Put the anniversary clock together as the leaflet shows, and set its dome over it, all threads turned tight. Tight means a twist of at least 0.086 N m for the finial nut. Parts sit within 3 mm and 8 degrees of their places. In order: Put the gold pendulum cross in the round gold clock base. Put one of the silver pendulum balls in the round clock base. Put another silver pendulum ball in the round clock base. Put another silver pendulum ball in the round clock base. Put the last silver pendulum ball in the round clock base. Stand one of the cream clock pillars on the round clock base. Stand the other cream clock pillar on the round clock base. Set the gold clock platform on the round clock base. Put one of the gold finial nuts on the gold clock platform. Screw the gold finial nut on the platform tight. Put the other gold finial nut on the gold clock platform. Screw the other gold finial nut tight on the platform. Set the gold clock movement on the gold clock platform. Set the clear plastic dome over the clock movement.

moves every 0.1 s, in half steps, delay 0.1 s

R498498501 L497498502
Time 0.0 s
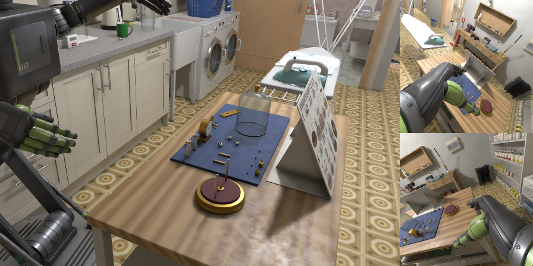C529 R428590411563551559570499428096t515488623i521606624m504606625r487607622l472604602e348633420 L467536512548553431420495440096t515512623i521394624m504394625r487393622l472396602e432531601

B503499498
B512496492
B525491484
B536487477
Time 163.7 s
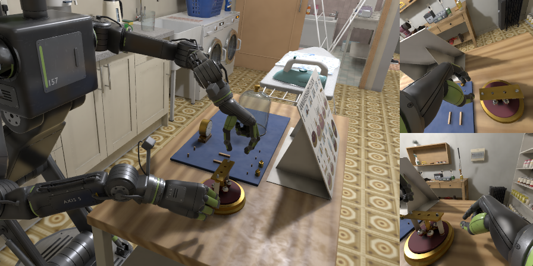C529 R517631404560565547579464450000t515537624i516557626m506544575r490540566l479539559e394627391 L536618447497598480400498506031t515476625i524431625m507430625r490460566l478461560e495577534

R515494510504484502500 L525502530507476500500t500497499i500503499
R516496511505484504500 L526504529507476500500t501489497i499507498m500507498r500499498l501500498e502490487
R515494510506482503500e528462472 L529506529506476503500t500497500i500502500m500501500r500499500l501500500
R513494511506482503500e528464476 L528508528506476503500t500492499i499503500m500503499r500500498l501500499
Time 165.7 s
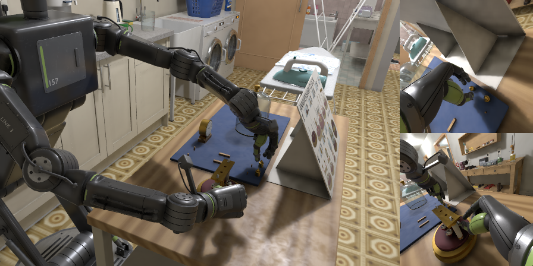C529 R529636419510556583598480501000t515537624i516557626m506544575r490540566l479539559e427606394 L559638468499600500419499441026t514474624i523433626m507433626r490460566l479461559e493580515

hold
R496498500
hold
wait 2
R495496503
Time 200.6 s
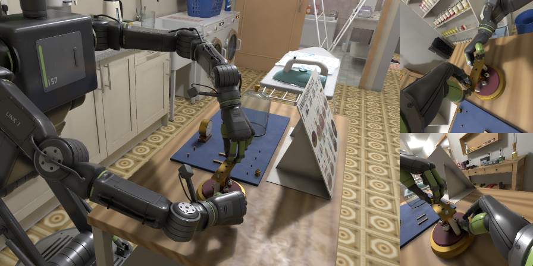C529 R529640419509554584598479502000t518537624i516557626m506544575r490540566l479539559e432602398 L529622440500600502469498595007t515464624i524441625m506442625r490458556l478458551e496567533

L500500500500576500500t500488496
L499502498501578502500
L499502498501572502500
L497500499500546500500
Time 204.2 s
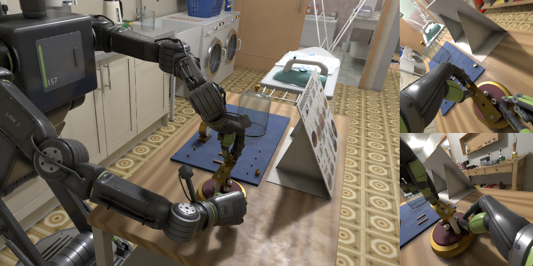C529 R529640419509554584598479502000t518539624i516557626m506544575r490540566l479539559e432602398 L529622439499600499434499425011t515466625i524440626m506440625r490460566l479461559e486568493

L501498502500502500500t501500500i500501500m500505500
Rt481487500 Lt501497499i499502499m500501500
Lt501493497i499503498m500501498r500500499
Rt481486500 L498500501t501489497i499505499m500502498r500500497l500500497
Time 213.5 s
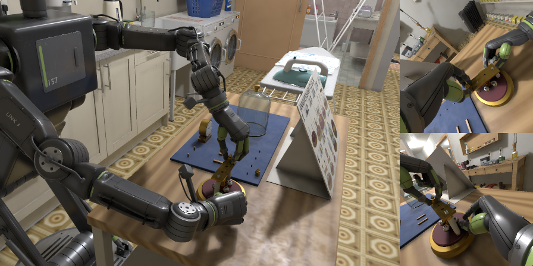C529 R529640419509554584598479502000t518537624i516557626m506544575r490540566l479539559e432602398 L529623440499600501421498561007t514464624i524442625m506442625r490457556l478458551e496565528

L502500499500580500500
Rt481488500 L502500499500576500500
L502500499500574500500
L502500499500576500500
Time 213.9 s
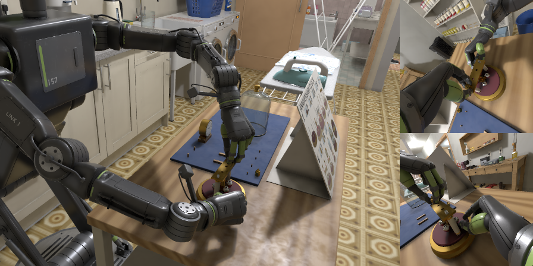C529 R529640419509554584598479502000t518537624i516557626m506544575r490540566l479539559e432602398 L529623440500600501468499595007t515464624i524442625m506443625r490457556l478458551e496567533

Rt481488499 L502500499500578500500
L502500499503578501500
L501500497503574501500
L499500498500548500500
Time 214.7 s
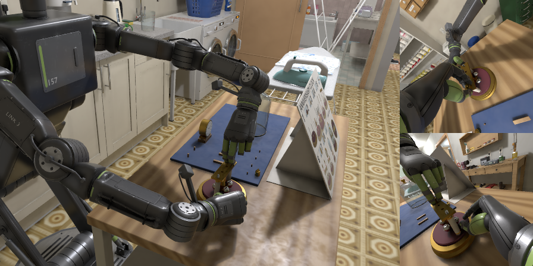C529 R529640419509554584598479502000t518537624i516557626m506544575r490540566l479539559e432602398 L530623440500600501537499593007t515465624i524442625m506443625r490457556l478458551e494573518

Lt500497499i499502499m500501499
L500500500502496499500t501501500i500499500m500499500
L500502500502478499500t501503500i500496500m500497500
L500500500500456500500t501504500i500494500m500495500
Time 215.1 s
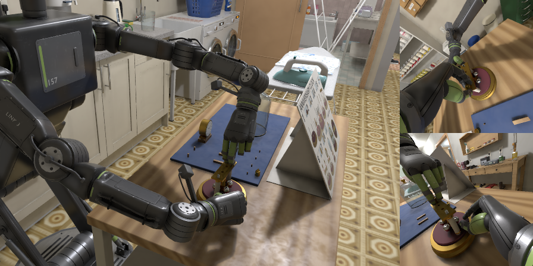C529 R529640419509554584598479502000t518538624i516557626m506544575r490540566l479539559e432602398 L530623440501600501534498594009t515466624i524442625m506442625r490457556l478458551e494573518

L498500501500438500500t501504500i500494500m500494500r500501502l500501501
L498500501498428501500t500503500i500494500r500502506l501502505e506480557
L498500501497422499500i500495500r500501505l500502504
L498500501497424499500i500496501r500501503l501502506
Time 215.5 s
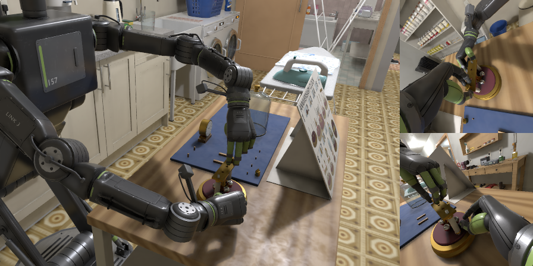C529 R529640419509554584598479502000t518538624i516557626m506544575r490540566l479539559e432602398 L530623440500600502487498599019t515471624i524436625m506436625r490459559l478460554e496571529

L497500499498430501500r500502504
L499498498500438500500l501500504
L500498500500458500500l500500502
Li500499500r500500502
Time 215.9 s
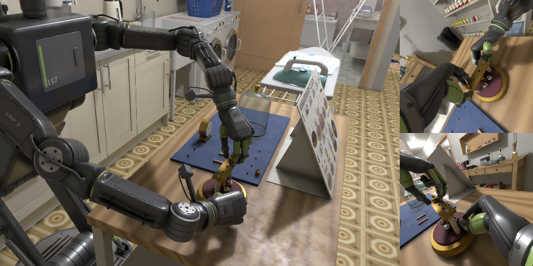C529 R529640419509554584598479502000t518538624i516557626m506544575r490540566l479539559e432602398 L529623440500600501442499582021t515471624i524434626m506436625r490461564l479461559e496565533

L500500500i500502500
L500500500r500499501
Lr500499501
Li500502500
Rt481488500
L497502499i500502499
hold
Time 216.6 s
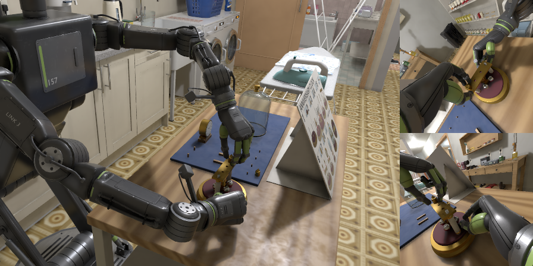C529 R529640419509554584598479502000t518538624i516557626m506544575r490540566l479539559e432602398 L529623440499600501439499580020t515471624i524436626m506436625r490460566l478461559e496565532

hold
Rt481487500
hold
Lt500495500i500503500m500504500
L500500500500498500500
Lt500495500m500505500
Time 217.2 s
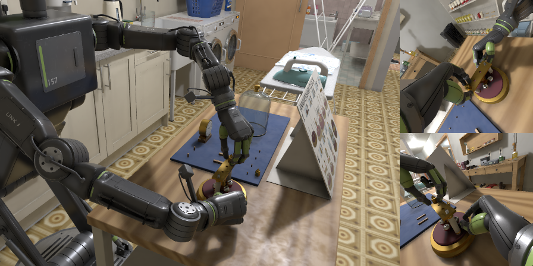C529 R529640419509554584598479502000t518538624i516557626m506544575r490540566l479539559e432602398 L529623440499600501439499579016t515469625i524438625m506437625r490460566l478461559e496565532

Lt500500499i500503501m500505500
L499502498500502500500i500503500m500505500
Rt481487501 Lt500501500i500504500m501500500
Li500505500
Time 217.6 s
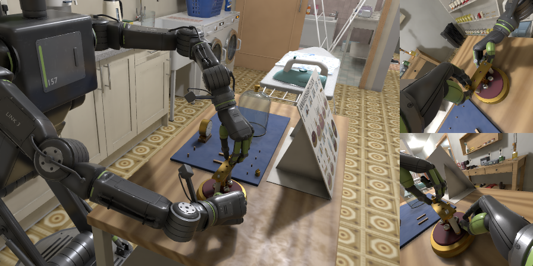C529 R529640419509554584598479502000t518538624i516557626m506544575r490540566l479539559e432602398 L529623439499600501439499580011t515468624i524442625m506442626r490460566l478461559e496565532

L498502501t500501500
Li500505500m500499500
Lt500496499i500501499m499502499
Lt501491498i499502498m499504498r500500498l501500499
Lt501487497i499504498m500506498r500500497l501500497
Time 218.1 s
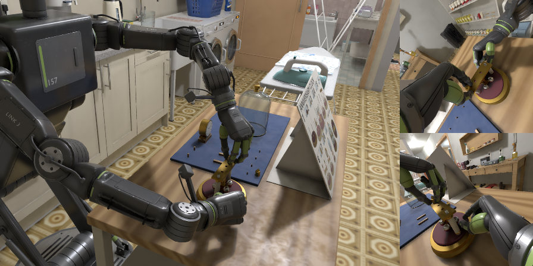C529 R529640419509554584598479502000t518538624i516557626m506544575r490540566l479539559e432602398 L529623439499600500439499580011t515469624i524446626m506441625r490460566l478461559e496565532

Rt481487500 Li498505498
Lr500500497
Li499506498m499505498r500500497l501499497
hold
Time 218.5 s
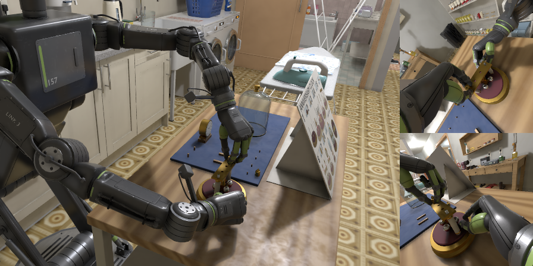C529 R529640419509554584598479502000t518538624i516557626m506544575r490540566l479539559e432602398 L529623440499600501440499580008t515466624i523445625m507442625r490460563l479461557e496565532

L500502500500508500500i499505498r500500497
L500502500500530500500r500500497l500500498
L498502501503552501500
L498502501503566501500
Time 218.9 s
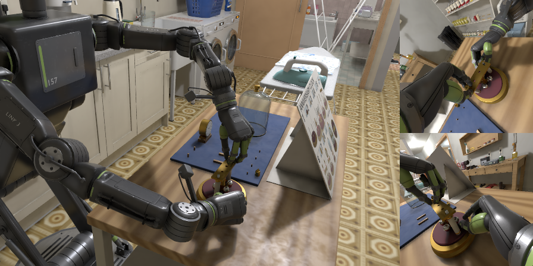C529 R529640419509554584598479502000t518538624i516557626m506544575r490540566l479539559e432602398 L529623439499600501447499585007t515466624i524446625m506443625r491460559l479460554e496566533

L498502501500574500500r499499498l500499499
L498502501500580500500
L500502500500578500500
L499502498500572500500t499490497i499504499r500499499l500499499
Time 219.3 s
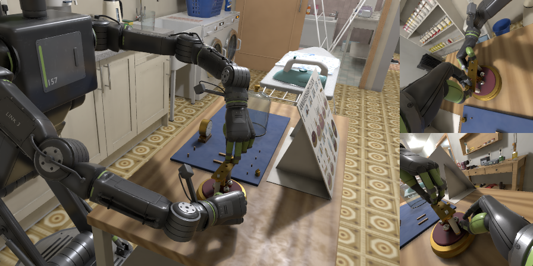C529 R529640419509554584598479502000t518538624i516557626m506544575r490540566l479539559e432602398 L529623440500600502497498600007t516466624i523446625m506443625r490459557l479459552e496571529

L497502499500556500500
L497502499500532500500
Lt497490497r500498499
Rt481487499
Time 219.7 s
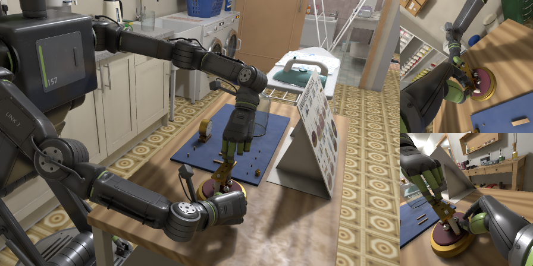C529 R529640419509554584598479502000t518538624i516557626m506544575r490540566l479539559e432602398 L529623440501600501537499593006t517467624i523446625m505444624r490459557l478458551e495573519

hold
Lt497493498i500502499m500502499
Lt499498500i500501500m500501500r500501500
L500502500500490500500t500502500i500498500m500499500e503492510
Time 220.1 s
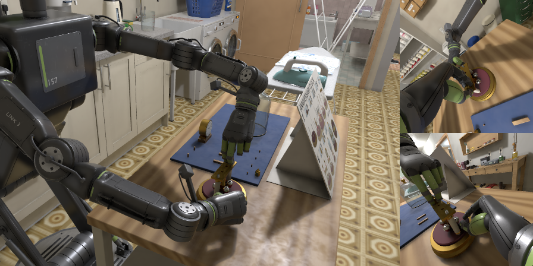C529 R529640419509554584598479502000t518537623i516557626m506544575r490540566l479539559e432602398 L529623440501600501537499593007t517467624i523446625m505444624r490457556l478458551e495573518

Rt481488501 L500502500500464500500t500504500i500496500m500496500e506492541
Rt482489501 L501502502500440500500t500505500i501490501m500493500r500500501l500500501
L499500503500428500500t499505500i501487501m500492500r500500503l500500503
L499500503500426500500t499501500i500486501m501493501r500501503l500501503
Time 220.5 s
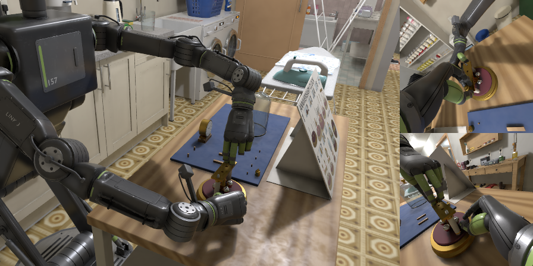C529 R529640419509554584598479502000t518537624i516557626m506544575r490540566l479539559e432602398 L529623440500600502513498599013t517470624i523445624m505440624r490458556l478458551e496572526

L500500500497424499500i500488501m501497501r500502507l501502506
L500500500497426499500t499499500i500491501r500500504l500501503
Rt481489500 L499500498500428500500m500501500r500500504l500500503e499498503
L500500500500426500500r500500502l500500502e499514491
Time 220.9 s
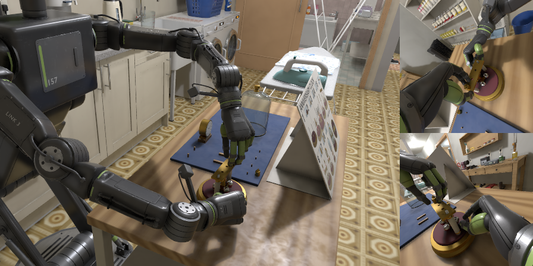C529 R529640419509554584598479502000t518538624i516557626m506544575r490540566l479539559e432602398 L529623440499600501459499591024t516472624i523431625m506434625r490459562l478460557e496566533

L500500500499428498500i500499501
L501500502499452498500i500501501r500500502
L500498500500482500500i500502500r500500502
Li500505500l501501501
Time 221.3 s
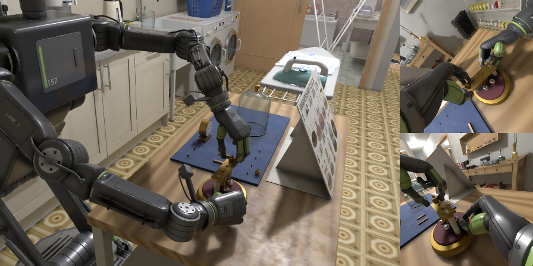C529 R529640419509554584598479502000t518538624i516557626m506544575r490540566l479539559e432603398 L529623440499600500422499563025t515472624i524429626m506435625r490459565l478460558e496568531

Rt481489501
Li500505499
Li500505499
Lt500495500i500504499m500504500
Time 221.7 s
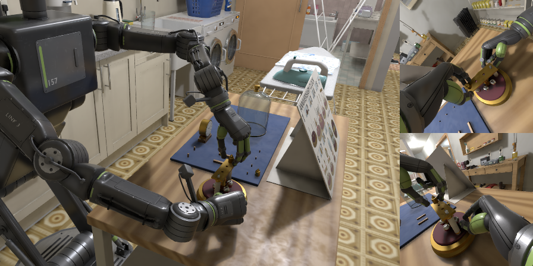C529 R529640419509554584598479502000t518538624i516557626m506544575r490540566l479539559e432603398 L529623440499600500421499561024t515472624i524432626m506435625r490459566l479461559e496568531

Li500503499
Lm500505500
Rt481488499 Lt500496500m500505500
L500500500t500496500i500500501m500499500
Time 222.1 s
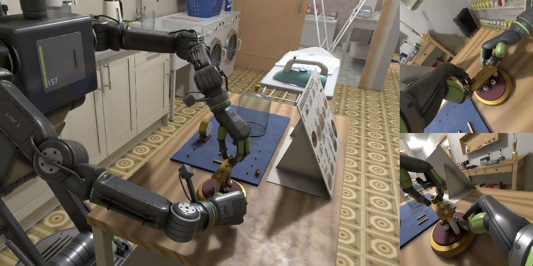C529 R529640419509554584598479502000t518538625i516557626m506544575r490540566l479539559e432603398 L529623440499600500421499562016t515467624i524434625m506438625r490459566l479461559e496568531

Lt500496500i500499500m500499500
Lt500494498i500503499m500504498r500500499
Lt501487495i499507498m500509497r500500497l500500498
Lt501485494i499508498m500510496
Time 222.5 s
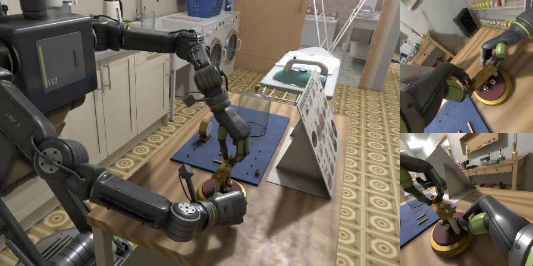C529 R529640419509554584598479502000t518538624i516557626m506544575r490540566l479539559e432603398 L529623440499600500421499562013t515464625i524435625m506438625r490459566l479461559e496568531

Rt481487501 Lt501489496i499505499m499508497r500500497l501500497
Lt501487495m499509496r500500497l501499497
Lt501485494i499504499m499510496
Lt501482492i499506498m500512495r499500497l500500498
Lt501481492r499500497l500500498
Ll500500498
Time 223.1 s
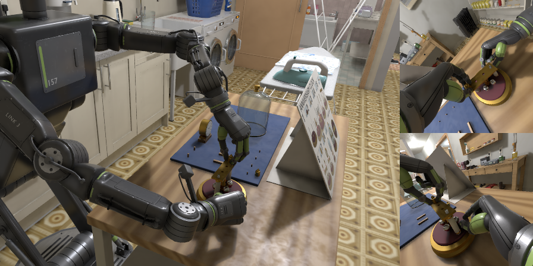C529 R529640419509554584598479502000t518538624i516557626m506544575r490540566l479539559e432603398 L529623440499600500421499562007t516462623i523440624m506440625r490460561l479460555e496568531

Lt501480492i499506498m499512495r500499497l500499498
Rt481487500 L499496498l500499498
Lt501479491i499507497m499513494
Lt501478491m499514494r500499499l500499499
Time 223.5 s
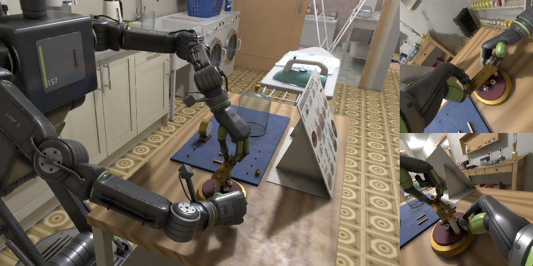C529 R529640419509554584598479502000t518538624i516557626m506544575r490540566l479539559e432603398 L529623440499600500421499562007t516462623i523440624m506440625r490459557l479459552e496568531

Li499508498r500499499l500499499
Lt502477490m499514493
Lt502476490i499507498m500515493r500499499
Li499507497
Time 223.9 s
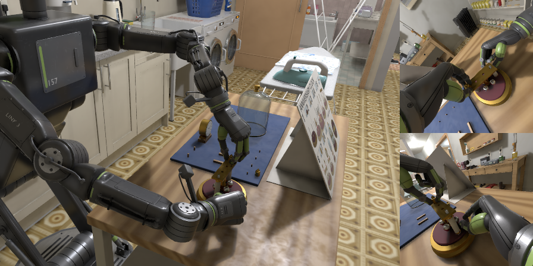C529 R529640419509554584598479502000t518538624i516557626m506544575r490540566l479539559e432603398 L529623440499600500421499562006t516462623i523442624m505441625r490458556l478458551e496568530

Lt502475489i499508497m501516493
Lm500516492
hold
Lt500475489
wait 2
L500498500500512500500t500477490
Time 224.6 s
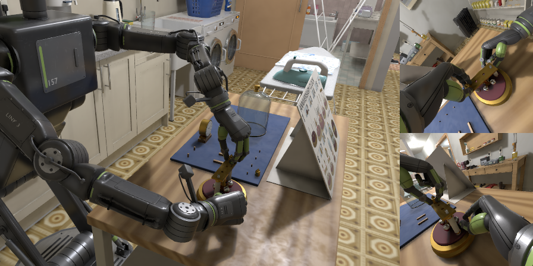C529 R529640419509554584598479502000t518538624i516557626m506544575r490540566l479539559e432603398 L529623440499600500421499562006t516462624i524442624m506440626r490458556l478458551e496568530

L500498500500526500500
L500498500501536502500
L500498500501542502500t499478490i498507497
L500498500500542500500
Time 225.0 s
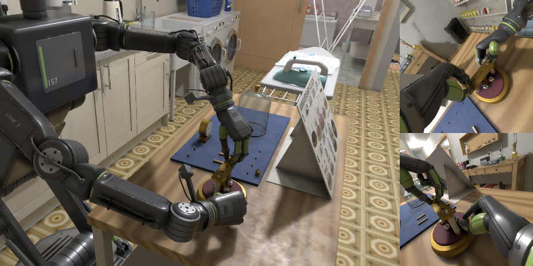C529 R529640419509554584598479502000t518538624i516557626m506544575r490540566l479539559e432603398 L529623440499600501436498577006t517462624i524442624m506441626r490458556l478458551e496568532

L500498500500544500500m499514493
L500498500500544500500t498477490
L499498498500544500500t497476490i499509497m500515493
L500498500500540500500
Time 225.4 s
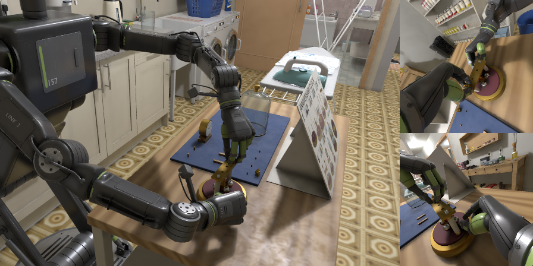C529 R529640419509554584598479502000t518538624i516557626m506544575r490540566l479539559e432603398 L529623440499600501464499593005t518461624i523441624m504442625r490458556l478458551e496570533

L497498499500532500500t497476489m501515492
L496498498500520500500t496477489m500514492
Lt496479491i498509497m500513493
Lt495480491i498508497
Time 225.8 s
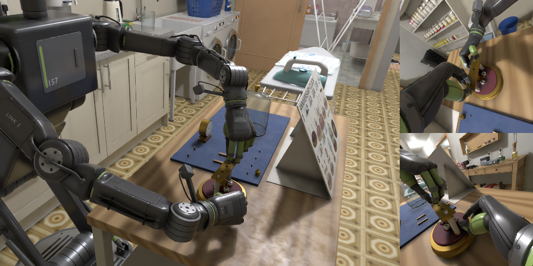C529 R529640419509554584598480502000t518537624i516557626m506544575r490540566l479539559e432603398 L530623440500600501482499598005t518462624i524441624m506442625r490458556l478458551e496572532

Rt481488500 Lm499512494
L496498498502502499500t495481492
L496498498502514499500t495481492i498507497m499511494
L499498498502526499500t496480492m500512494
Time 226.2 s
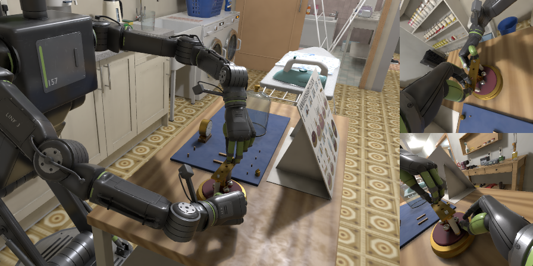C529 R529640419509554584598480502000t518537624i516557626m506544575r490540566l479539559e432603398 L529623440500600501484499599005t517462624i524441624m505442625r490458556l478458551e496572532

Rt481489500 L499500498501534502500t496479491i498508497m501512493
L499498498501540502500t496478490m501513493
L497498499500542500500t496477490i498509497
L497498499500544500500e496498458
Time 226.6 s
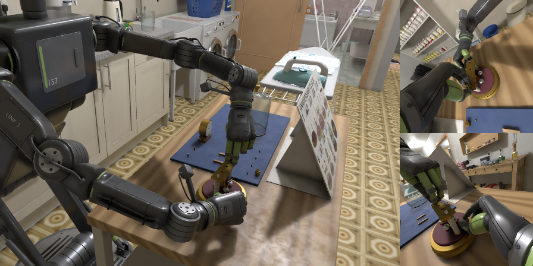C529 R529640419509554584598480502000t518537624i516557626m506544575r490540566l479539559e432602398 L530623440500600501510499599006t516462624i524440624m506442625r490458556l478458551e496574527

L495498499503540501500t500478490
L494498501503532501500t508482493i498512496m498510495
L495498503500520500500t511483493i498509497m498509496
Rt480490500 Lt510484494m499508497
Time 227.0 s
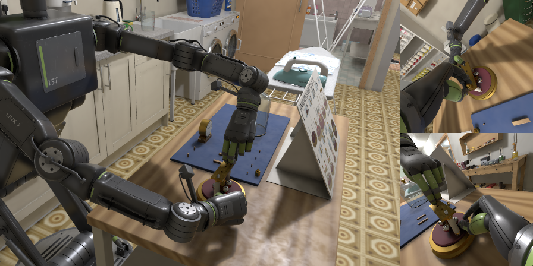C529 R529640419509554584598480502000t518537624i516557626m506544575r490540566l479539559e432602398 L530623440500600500536500593000t507457621i524441624m506447623r490458556l478458551e495574519

Lt510484494i498508497
Lt509485495i499508498m500507497
Rt480490500 Lt509487495i499507498m499506497
R491520501 L498496504t505492498i499504499m499503499
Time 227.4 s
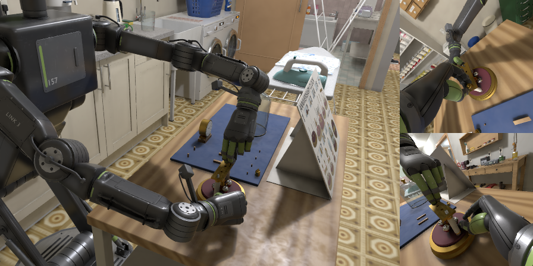C529 R529640419509554584598480502000t518537624i516557626m506544575r490540566l479539559e432602398 L530623440500600500538500593000t508458622i524440625m507447624r490458556l478458551e494574518

R491514501t480490500 L499486503t500499500i499501500m500501500
R491510501 L499478503503498501500t499502500i500499500m500498500
R491504501 L498472501502496499500t500504499i500497499m501496499
R492504498t483491499 L498476504502492499500t501510500i500492499m500490499r500501501l500501501
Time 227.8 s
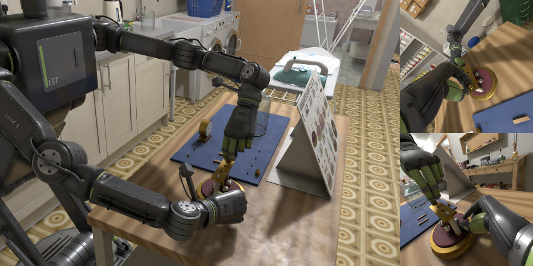C529 R529639420509554584598480503000t515537625i516557626m506544575r490540566l479539559e431603398 L530620440500600501537499593002t508459622i523439625m507445625r490458556l478458551e495573518

L498486501500488500500t504513501i500491500m500488500r500503503
R494510497t488492499 L497496499500486500500t505512502i500496501m499490501r500502506l501502505
Rt489493500 L498500501500484500500t505507502l501501504
Rt490493500 L498498501500484500500t503504501l501502504
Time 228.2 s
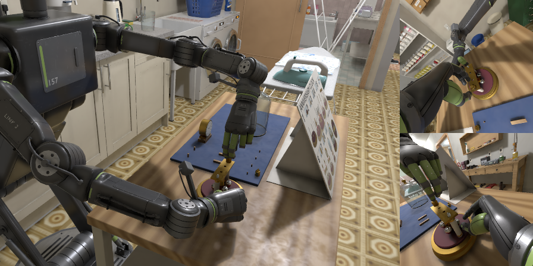C529 R529638420509554583598480503000t512535625i516557626m506544575r490540566l479539559e430604397 L530617440500600501528499596025t512472623i523431625m507433624r490460560l478460554e495572521

Rt491494500 L497498499500484500500t502502501m500499501r500500502l500500504
Rt492495500 L499498498500484500500r500500502l500500504e502494511
L498498501500486500500r500500502
Rt493496500 L498498501500486500500i500499500r500500502
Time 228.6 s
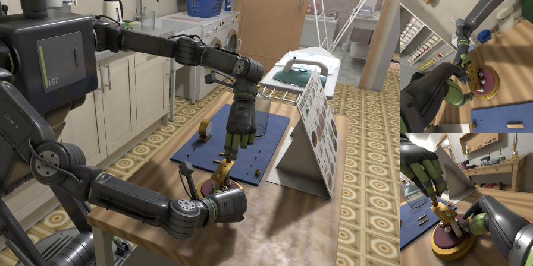C529 R529639420509554583598480502000t513535625i516557626m506544575r490540566l479539559e430604397 L530617440500600501517499599028t514475625i523432625m506432625r490460563l479461559e496571525

Rt493496500 L498498501500484500500r500500502
Rt494497500 L498498501500484500500
L497498499499486498500
R493508500t494497500 L498498501499486498500
